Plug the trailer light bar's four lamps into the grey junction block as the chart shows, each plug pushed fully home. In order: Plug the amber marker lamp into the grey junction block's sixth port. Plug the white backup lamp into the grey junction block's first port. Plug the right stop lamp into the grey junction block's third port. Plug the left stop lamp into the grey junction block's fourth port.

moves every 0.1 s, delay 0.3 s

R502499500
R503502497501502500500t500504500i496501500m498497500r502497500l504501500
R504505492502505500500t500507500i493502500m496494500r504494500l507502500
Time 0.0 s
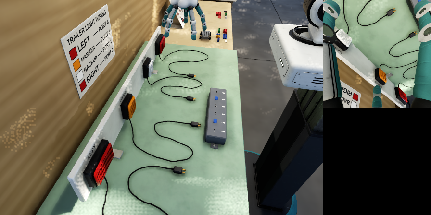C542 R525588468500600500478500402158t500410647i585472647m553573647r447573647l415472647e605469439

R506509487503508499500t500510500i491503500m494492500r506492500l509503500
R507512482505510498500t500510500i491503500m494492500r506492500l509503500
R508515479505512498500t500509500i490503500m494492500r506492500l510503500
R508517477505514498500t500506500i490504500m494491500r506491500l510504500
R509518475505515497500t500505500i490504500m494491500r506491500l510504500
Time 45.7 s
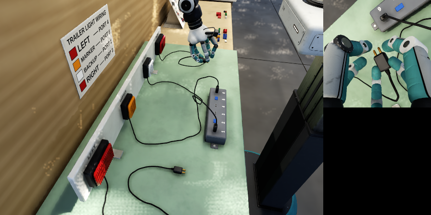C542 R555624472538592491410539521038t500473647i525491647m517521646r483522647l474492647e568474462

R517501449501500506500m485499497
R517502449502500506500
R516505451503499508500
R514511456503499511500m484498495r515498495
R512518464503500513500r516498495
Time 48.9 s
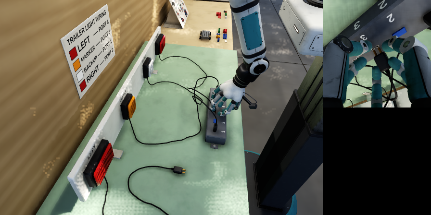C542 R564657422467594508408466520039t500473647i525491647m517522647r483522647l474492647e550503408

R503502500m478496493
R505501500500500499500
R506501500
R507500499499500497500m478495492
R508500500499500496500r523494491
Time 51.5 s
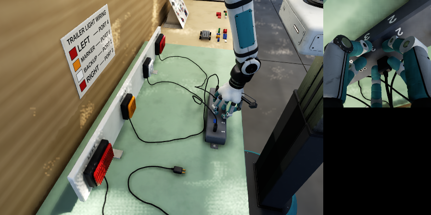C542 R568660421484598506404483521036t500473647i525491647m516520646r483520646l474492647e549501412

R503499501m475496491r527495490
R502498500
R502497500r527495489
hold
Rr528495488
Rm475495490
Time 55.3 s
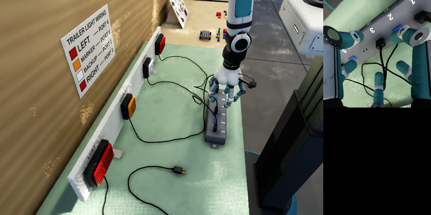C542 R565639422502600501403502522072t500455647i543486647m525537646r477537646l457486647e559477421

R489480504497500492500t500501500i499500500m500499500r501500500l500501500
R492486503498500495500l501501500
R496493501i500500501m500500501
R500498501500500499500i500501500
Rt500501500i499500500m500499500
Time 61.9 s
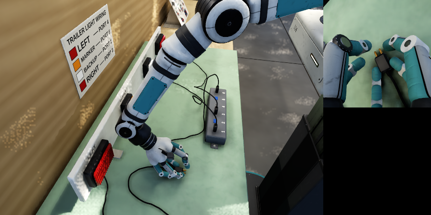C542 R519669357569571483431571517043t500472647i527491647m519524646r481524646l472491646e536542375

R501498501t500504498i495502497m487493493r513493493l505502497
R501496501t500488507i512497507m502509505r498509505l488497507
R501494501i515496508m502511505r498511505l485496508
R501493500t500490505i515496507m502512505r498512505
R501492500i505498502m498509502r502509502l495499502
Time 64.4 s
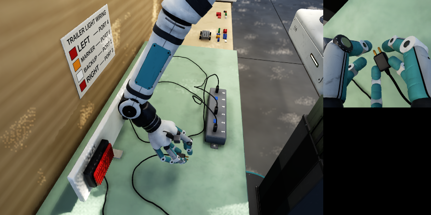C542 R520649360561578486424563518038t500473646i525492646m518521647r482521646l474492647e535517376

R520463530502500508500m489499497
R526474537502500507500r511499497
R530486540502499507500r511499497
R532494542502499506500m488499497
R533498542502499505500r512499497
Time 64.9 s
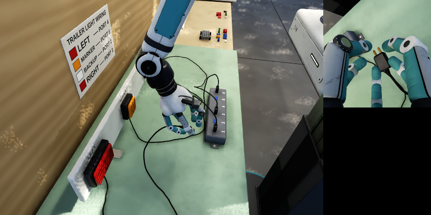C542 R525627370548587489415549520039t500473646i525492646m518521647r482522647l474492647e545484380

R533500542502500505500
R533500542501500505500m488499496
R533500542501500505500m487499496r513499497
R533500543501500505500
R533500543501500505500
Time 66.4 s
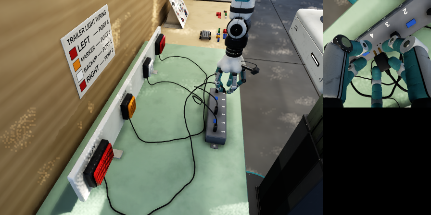C542 R571635431503600496403504522039t500473646i525492646m517522647r483523647l474492647e571471432

R499526504505500514500r516497494
R498522502504500512500
R498516501503501509500m483498495
R499510500502501506500r517497494
R500504500501500503500
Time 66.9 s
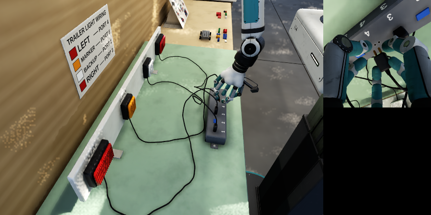C542 R570651435474596505406473521039t500473646i525492646m517522647r483522647l474492647e571490449

Rm482498495
hold
hold
Rr518496494
Rm481497494
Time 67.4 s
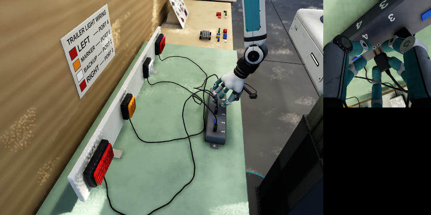C542 R569655435467594508408466521039t500473646i525492646m517522647r483522647l474492647e572499454

R501499499
hold
R500500499
Rm480497493r519496494
hold
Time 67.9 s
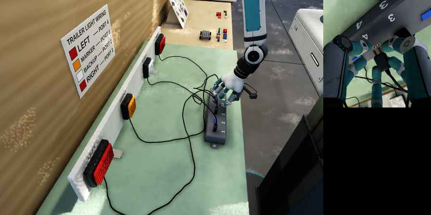C542 R569655435467594508408466521039t500473646i525492646m517522647r483522647l474492647e572499454

hold
hold
R500501500r519496493
R499502500m479497492
R498503500r520496493
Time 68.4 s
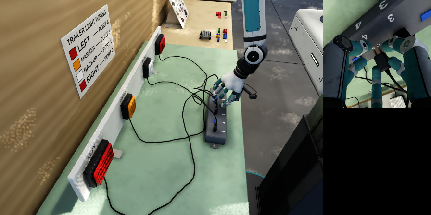C542 R568655435467594508408466521039t500473646i525492646m517522647r483522647l474492647e572499453

R498503500
R500503499r520496492
R501503499
R502503499m479497492
R503503499m478497492r520497492
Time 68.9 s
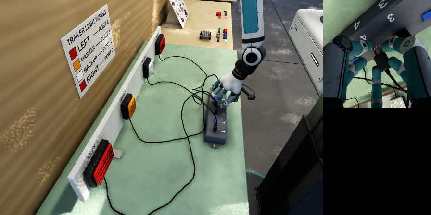C542 R567657435467594508408466521038t500473646i525492646m517522647r483522647l474492647e571500453

R504502499r521497492
R505501499500500499500m478497492r521496492
R506500498499500497500
R506500498499500495500
R506501498499500494500m478495491r522494491
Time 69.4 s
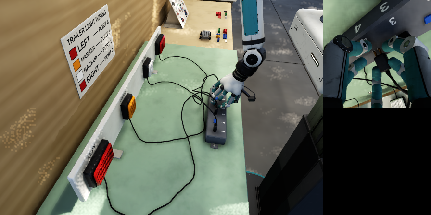C542 R568658435466594508408465521040t500473646i525492646m517523647r483523647l474492647e571502454

R507501498498500493500m478494491r522493491
R507501498498500492500m478493491r523492491
R505501499498500492500m478493491
R503500499499500494500m478493491r523492491
Rm478492491
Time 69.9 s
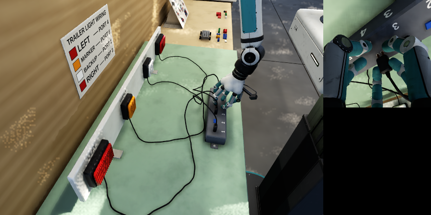C542 R571658434475597506406474521041t500473646i525492646m516524647r483524647l474492647e570500452

hold
Rm477491490r524491490
R503501499
R502502499m477491490
R502503499499500498500
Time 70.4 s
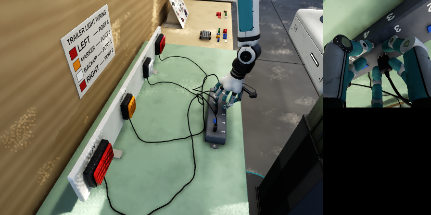C542 R571658434481598505404480521040t500473646i525492646m517524647r483523647l474492647e568498450

R502504499m476491490r524491489
R502505498499500498500
R502506498
R501506499500500498500m476492490
R501505499m476493490
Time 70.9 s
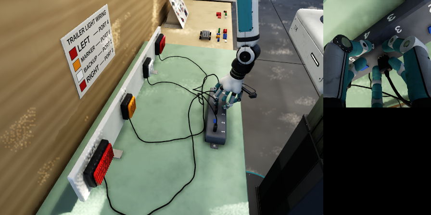C542 R571658434481598504404481521039t500473646i525492646m517523647r484522647l474492647e568498450

R502506499499500498500
Rm476494490r525494490
R502504499
R502502499m475494490r525495490
R502499499500500498500m475495490
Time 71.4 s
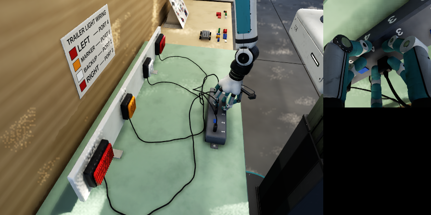C542 R572660434483598504404483522037t500473646i525492646m517520646r483520646l474492647e567499449

R502498499r526495490
R502497499r526495490
Rm475495490r526495490
hold
Rr527495489
hold
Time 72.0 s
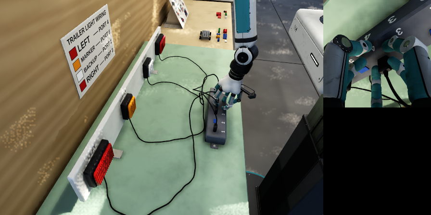C542 R572660434485599504404484522038t500473646i525492646m517521647r483521647l474492647e567498449

hold
R501500499
R501502499t500498500i502500500m475496489r526497489l499499500
R502502499t500497500i503499500m476497489r526498489l498499500
R503502499t500499500i502500500r526498489l499499500
R504502499t500496500i504499500m478500490r524501489l496499500
R504501498t500498500i502499500m477499490r524499490l498499500
R504501498t500495500i505498500m479501491r522502491l495498500
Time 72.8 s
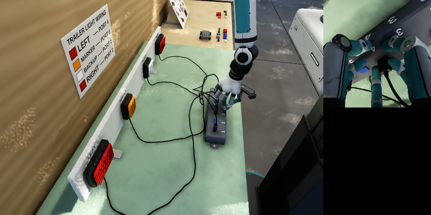C542 R572660434485599504404484522040t500471646i527491646m517522647r483522647l473491647e566499449

R504501498t500498500i502499500r522500491l498499500
R504500499t500496500i505499500m482501492r520502492l495499500
R504500499t500498500i502499500m482499493r520500492l498499500
R504500499t500495500i505498500m484501494r517502493l495499500
R504500498t500498500i502499500r518500494l498499500
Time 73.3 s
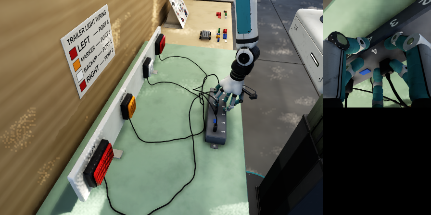C542 R573660434485599504404484522048t500467646i531490646m517527645r483527646l469490647e567500450

Rt500495500i505499500m486502495r515502495l495498500
R503500499t500498500i502499500r516501495l497499500
Rt500495500i505499500m488503496r513504496l495498500
Rt500494500i507498500m491505497r511506497l493498500
Rt500494500i506498500m493505498r509506497
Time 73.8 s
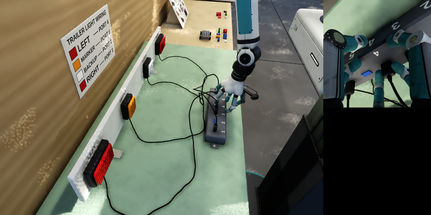C542 R574661434485599504404484522059t500462647i536488646m517533645r483533645l464488647e568500450

Rm494504499r508505498
Rm496503499r507504499
R499497500m497503500r505503500
R497491500500500499500m498503500r504503500
R495482501499499497500m499502501r503503500
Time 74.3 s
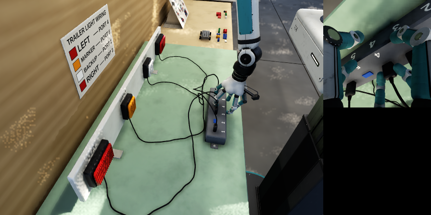C542 R575661433485599504404485522071t500454647i543486647m517539644r482539644l457486647e568501451

R493470501498499495500m501501501r502502500
R491461502498500494500m502500501r501501500
R488455503497500492500m507497501r494497501
R485452503497500490500t500499500i502500500m509498501r491498501l499500500
R483452503497500489500t500495500i505498500m509501500r488500501l495499500
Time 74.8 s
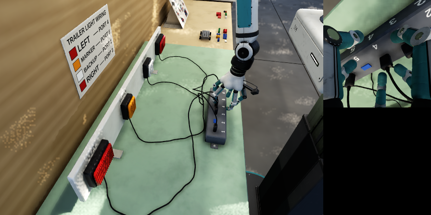C542 R573653434490599502403489521075t500454647i544486647m518541646r483542645l456486647e568491446

R482454503498500489500t500492500i508497500m508505500r490505501l492497500
R484458504499500489500t500489500i510497500m507508500r491507500l490496500
R485462504499500490500t500489500i511497500m507509500r492509500l489496500
R488469503498500492500t500492500m506507500
R491477503499500494500i505498500
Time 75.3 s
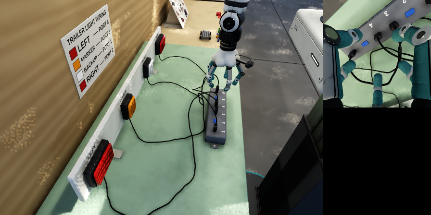C542 R565628435507600497403508522084t500449647i548484647m529541647r471541647l452485647e573465427

R496488502
R499496501
hold
hold
hold
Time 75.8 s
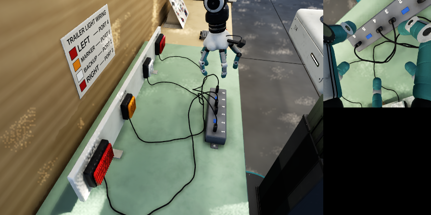C542 R559614437520598496405520522107t500438647i559481647m536550647r464550647l442481647e577457418

hold
hold
hold
hold
hold
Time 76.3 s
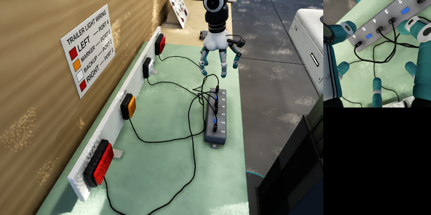C542 R559614437520598496405520522107t500438647i559481647m537550647r464550647l442481647e577457418

hold
hold
hold
hold
hold
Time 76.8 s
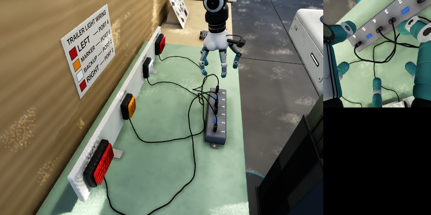C542 R559614437520598496405520522107t500438647i559481647m537550647r464550647l442481647e577457418

done
